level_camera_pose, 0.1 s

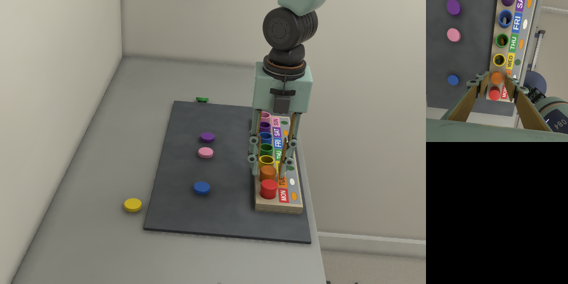R 179 689 1000, 0 100 0, 100 0 -5, 50. Base. Camera 766, 4 54 84, 100 -7 0
R545672500500600500600500495050 B500500500

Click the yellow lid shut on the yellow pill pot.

R545672500500600500600500496050
